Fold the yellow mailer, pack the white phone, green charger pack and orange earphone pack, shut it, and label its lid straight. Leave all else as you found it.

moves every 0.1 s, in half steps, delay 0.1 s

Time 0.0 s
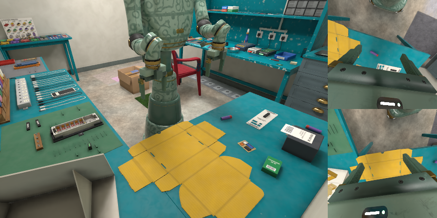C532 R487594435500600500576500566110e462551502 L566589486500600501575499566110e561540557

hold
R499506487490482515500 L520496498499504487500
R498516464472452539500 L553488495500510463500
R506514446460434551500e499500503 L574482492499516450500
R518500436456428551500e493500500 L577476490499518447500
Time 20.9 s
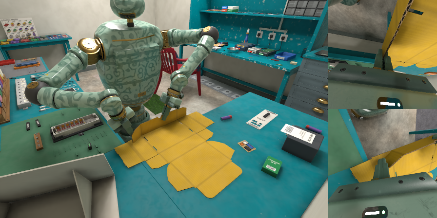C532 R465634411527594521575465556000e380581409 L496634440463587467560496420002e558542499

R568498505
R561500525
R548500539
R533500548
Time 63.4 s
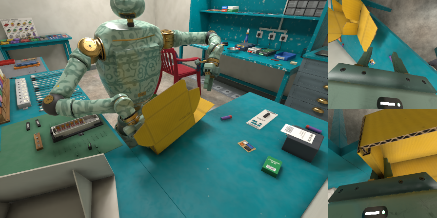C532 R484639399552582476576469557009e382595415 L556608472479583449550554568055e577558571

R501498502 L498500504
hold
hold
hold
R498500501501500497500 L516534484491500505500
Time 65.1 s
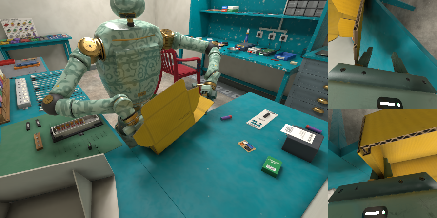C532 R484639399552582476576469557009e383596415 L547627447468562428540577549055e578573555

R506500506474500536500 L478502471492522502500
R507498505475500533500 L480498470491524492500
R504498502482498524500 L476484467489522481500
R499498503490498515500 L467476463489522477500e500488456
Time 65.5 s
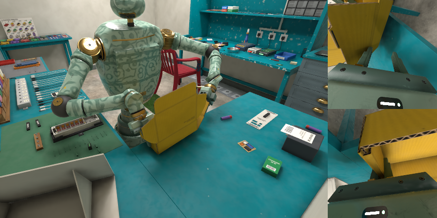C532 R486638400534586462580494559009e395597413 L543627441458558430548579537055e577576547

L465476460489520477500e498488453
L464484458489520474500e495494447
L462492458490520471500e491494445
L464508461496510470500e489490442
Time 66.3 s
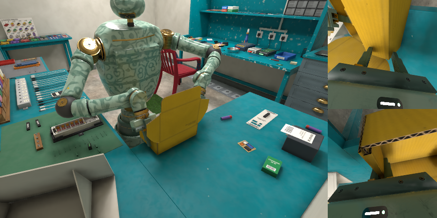C532 R485639400529587460580500559009e397597413 L529628425478571433583550525055e572574524

L496532500507478468500
L498530501504478467500
L500526504503478468500
L503522510504478470500
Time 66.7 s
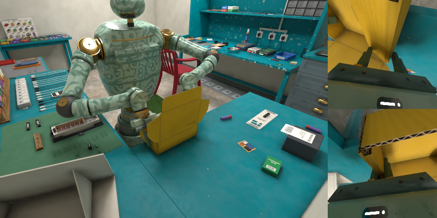C532 R485639400530587460580500559009e397597413 L529633425508575434588526540055e567579516

L508518514505476469500
L510516517505474469500
L510512517507474473500
L507508512506484483500
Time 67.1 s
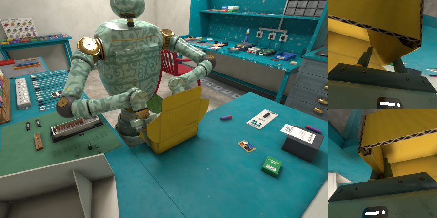C532 R486638400530587460580500560009e397597413 L530635427536571440583505556055e561584508

L504504507
hold
hold
hold
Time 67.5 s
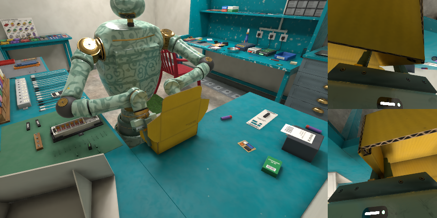C532 R486638400530587460580500560009e397597413 L531636428542571443581500559055e560584508

L505502504500498500460
L508502507500498500460
L507500505500500500460
L504500502502500499474
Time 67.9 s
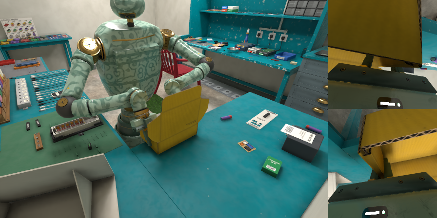C532 R486638400531587460580499560009e397597413 L531636429542571443580501560022e561584509

hold
hold
hold
R502498503
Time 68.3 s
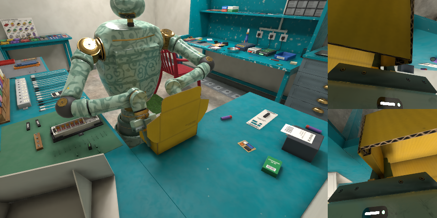C532 R485638400530587460580500560009e397597413 L532636429542571443580500560009e561584509

hold
hold
L498508501503500494508
L500516500506500490500e488500484
L501524502511498487500
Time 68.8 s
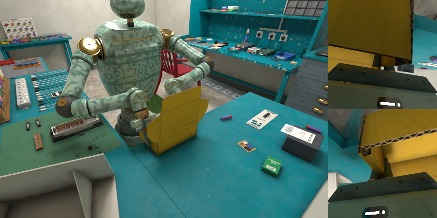C532 R485639400530587460580500560009e397597413 L532637429543570444581498559010e560584508

L501526502513498486508
L502532503514498485500
L502534503512496484508
L502534503509496488500
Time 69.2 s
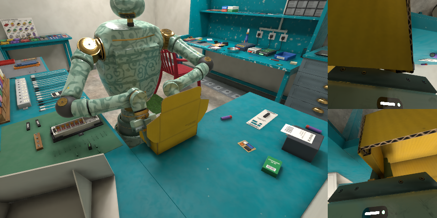C532 R485639400530587460580500560009e397597413 L532638429548570448581488558014e558584505

L501530502505496493508
hold
hold
L501528502
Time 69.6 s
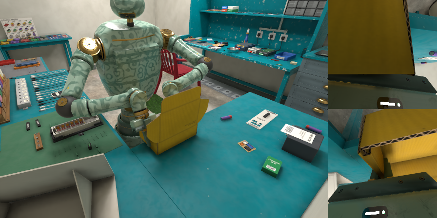C532 R485639400530587460580500560009e397597413 L532639430549571450581485557015e558584505

L503530501
hold
hold
L503530501
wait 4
L499526503504494502500
L498522504508494514500
L496514505509494520500
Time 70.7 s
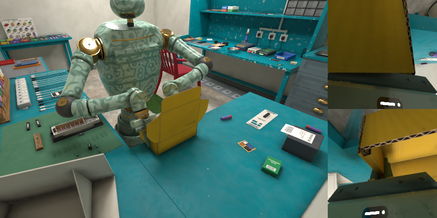C532 R485639400530587460580500560009e397597413 L532639430546574452581488558015e558584505

L495506503510496522500
L495498503511498523500
L493490504510498525490
hold
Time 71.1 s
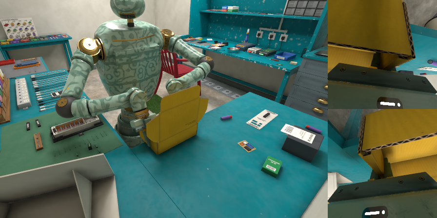C532 R485638400530586460580499559009e396597413 L531640431534585459580497560013e560582507

L497496499500500504500
L497498499501500502504
hold
hold
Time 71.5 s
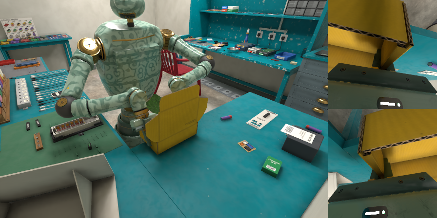C532 R485638400530587460580499560009e396597413 L531639431530586460580499559013e561582507

R520496495 L520496495500500500487
R544494488 L545494490
R562494487 L559496486
R566498487 L564498483
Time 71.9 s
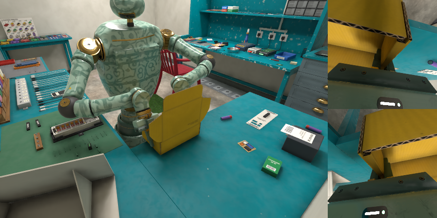C532 R492638398530587460580499560009e405598413 L537639430530587460581499559009e563581510

R562498487 L560498484
R550498490 L549498488
R529498495 L527498494
L508498498
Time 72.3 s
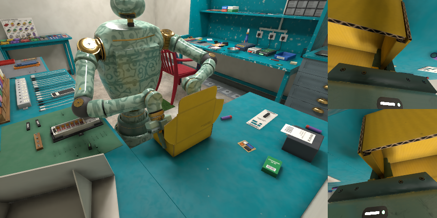C532 R504637395530587460580500560009e415598413 L549638427530587460581499559009e565580512

hold
hold
R495478507500500500526 L492476507500498500526
R492454514 L489450513
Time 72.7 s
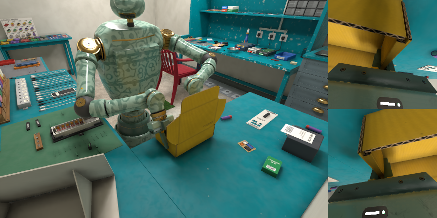C532 R504637395530587460580500560010e415597413 L550638427530587460581499559010e565579512

R488442516 L488440516
R487446514 L488442519500500500500
R484444516503500501500 L488440528501500502500e518460511
R473442521504500502500 L490440543504500502500
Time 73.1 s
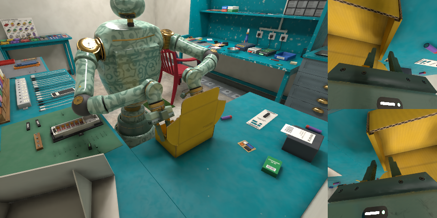C532 R502625399530586460580499560035e414593410 L547625430530586460581500559035e569572514

R456442528505500504500 L490444563506500503500
R441446534506500506500 L492450581507498505500
R432450537508500507500 L494452589508498507500
R428452539509500508500 L495454591509500508500
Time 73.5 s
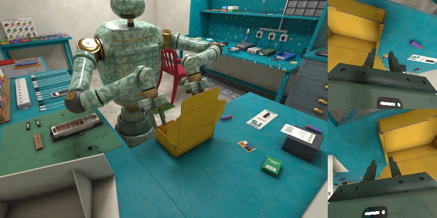C532 R491613405528589463580499560035e407585406 L545613445528589463580500560035e574563524

R425454539509500508500 L495456591511500507500
R425454539509500508500 L493456592511500507500
R424454540509500508500 L493454592510500506500
R430456538509502508500 L494458585510498506500
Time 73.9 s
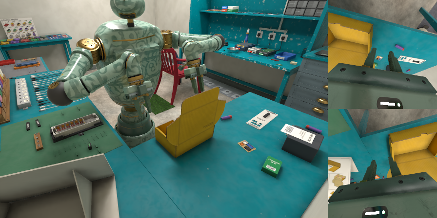C532 R475602413524592469580500560035e396572403 L544602464522592469581500559035e579554538

R456472523 L496474553
R485492506504500502500 L499492519504500502500
hold
hold
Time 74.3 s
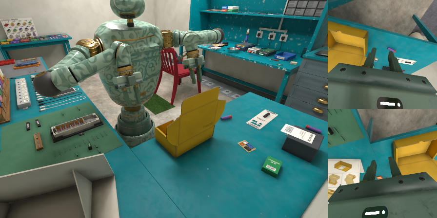C532 R467598417521594472580500560035e392567402 L543598474520594472580500560035e579551544

hold
B500500497
B500500491
B500500483
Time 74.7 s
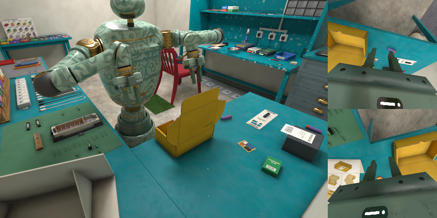C532 R466598417520594472581500559035e391567403 L543598473520594472581500559035e579551542

B500500476
B500500471
B500500465
B500500458
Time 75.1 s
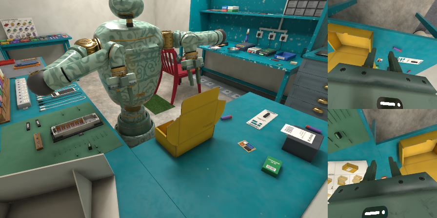C532 R457598415518594471585500553035e380567408 L538598465518594471585500553035e580551529

B500500452
B499500447
B499500442
B500501437
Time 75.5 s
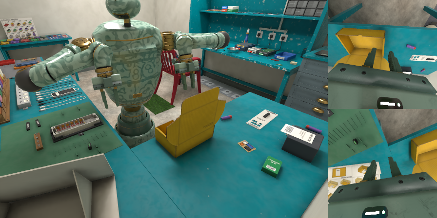C532 R439598414513594469592500539035e360567420 L526598451513594469592500539035e577551507

B500501434
L500500500 B500500430
B500500425
B500500423
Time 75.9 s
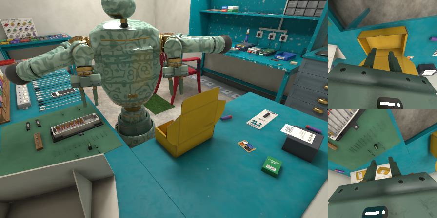C532 R414598417506594466598500519035e338567439 L508598435506594467598500519035e569551478

B499500421
B499500420
B500501418
B500501417
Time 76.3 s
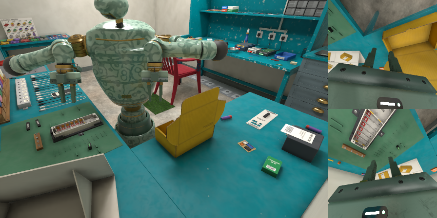C532 R387598427498594466600500494035e318567468 L482598422498594466600500494035e551551448

B500500417
B500500418
B500500418
B499500419
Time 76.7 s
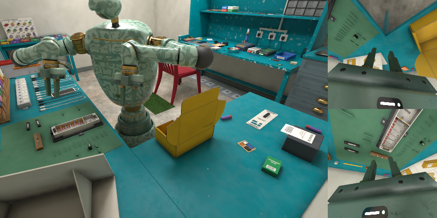C532 R362598444490594467595500469035e306567501 L452598415490594468595500469035e526551423

B499500422
B500501426
B500501428
B500500431
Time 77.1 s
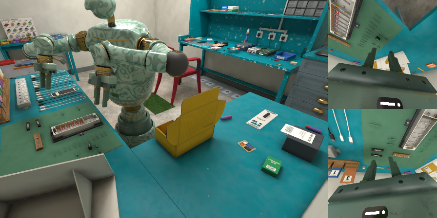C532 R343598465482594471585500448035e303567534 L424598416482594471585500447035e499551406

B500500436
B500500440
B500500445
B500500451
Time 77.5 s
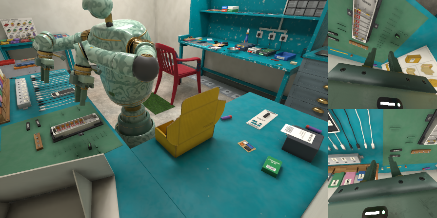C532 R332598486477594475573500432035e305567559 L402598421477594475573500432035e474551398

B500500456
B500500462
B499500468
B499500475
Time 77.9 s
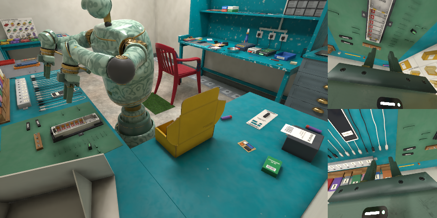C532 R327598500474594478564500423035e309567575 L388598427474594478564500423035e458551395

B500500481
B500500488
B500500494
hold
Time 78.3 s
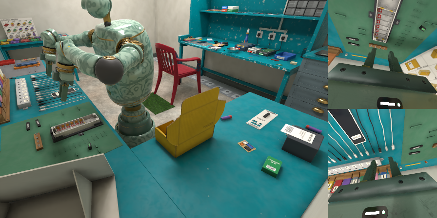C532 R326598506473594479560500420035e311567581 L383598430473594480560500420035e452551394

hold
hold
hold
R495534542512496484540
R488570583524494470540
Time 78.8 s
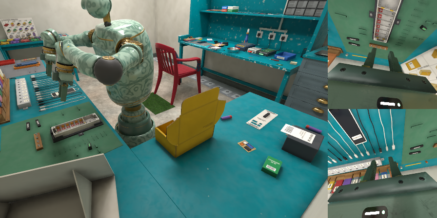C532 R326599507474595481560500420035e312568585 L383598430473594480560500420035e452551394

R482580596523494468540
R482580593520494475521
R481578592515496482500
R480572585510498490500
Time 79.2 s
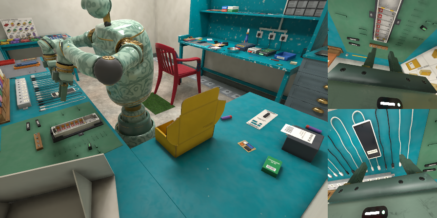C532 R322617528496600497564500423096e320573604 L382598430473594480560500420035e452551394

R487544554506498494500
R497512518
hold
hold
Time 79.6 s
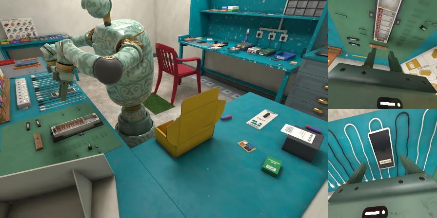C532 R319625537500600500565500424096e323573610 L383598430473594480560500420035e452551394

R504532500
R508566498e509536499
R506572499
R503560501
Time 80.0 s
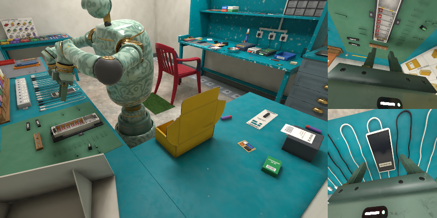C532 R320634537501600500565500424096e325578609 L383598430473594480560500420035e452551394

R501546502
R501534502
R500518500
hold
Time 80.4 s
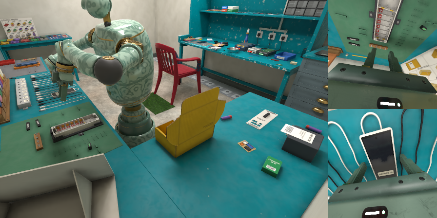C532 R320644537501600500565500424096e326582609 L383598430473594480560500420035e452551394

R500500500
hold
R500500500501498502470
hold
R498500501500500500500
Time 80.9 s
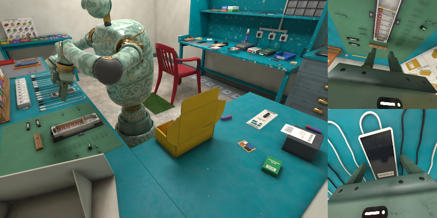C532 R320644537500600500565500424072e326582609 L383598430473594480560500420035e452551394

hold
R501498502
R501482502500500500492
R500460500
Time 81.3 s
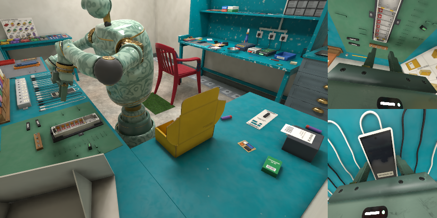C532 R320644537500600500565500424072e326581609 L382598430473594480560500420035e452551394

R502432496500496500500
R505410493500486500500
R508414477500458500500
R509426460499426498500
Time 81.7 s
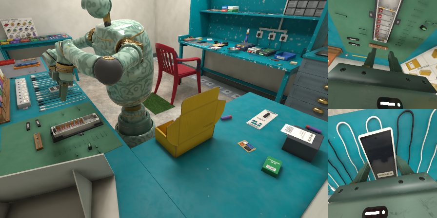C532 R321628536500600500572500430072e323575607 L383598430473594480560500420035e452551394

R512440449499410498500
R515446445500406500500
R517438434500408500500
R519428424500418500500
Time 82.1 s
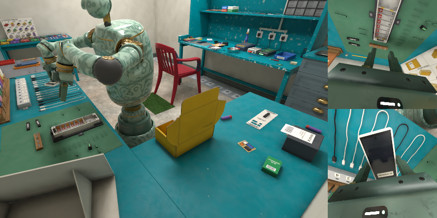C532 R323615524500600500600500492072e316575592 L382598430473594480560500420035e452551394

R520422419497434499500
R519426422497454499500e475438413
R514454453500476500500e486448448
R505482485
